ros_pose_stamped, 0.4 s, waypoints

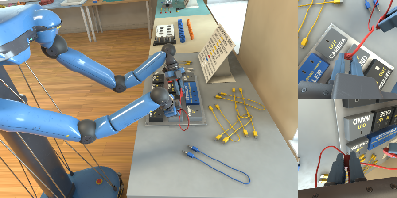R 645 196 136, 21 54 -81, -28 83 48, 15. L 648 336 157, 32 -41 -86, -81 -58 -2, 15. Base. Camera 757 -572 807, -24 76 -60, 97 23 -9
right_pose: {position: {x: 0.6448, y: 0.1963, z: 0.1358}, orientation: {x: -0.107, y: 0.946, z: 0.272, w: 0.141}}
right_gripper: {position: 0.0148}
left_pose: {position: {x: 0.6478, y: 0.3362, z: 0.1573}, orientation: {x: 0.855, y: -0.445, z: 0.243, w: 0.112}}
left_gripper: {position: 0.0147}
base: {forward: 0.0000, left: 0.0000, turn_left: 0.000}

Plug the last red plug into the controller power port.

right_pose: {position: {x: 0.6458, y: 0.2148, z: 0.1506}, orientation: {x: -0.344, y: 0.900, z: 0.169, w: 0.210}}
right_gripper: {position: 0.0004}
left_pose: {position: {x: 0.6477, y: 0.3358, z: 0.1575}, orientation: {x: 0.854, y: -0.445, z: 0.244, w: 0.112}}
left_gripper: {position: 0.0000}
base: {forward: -0.0002, left: -0.0002, turn_left: 0.000}
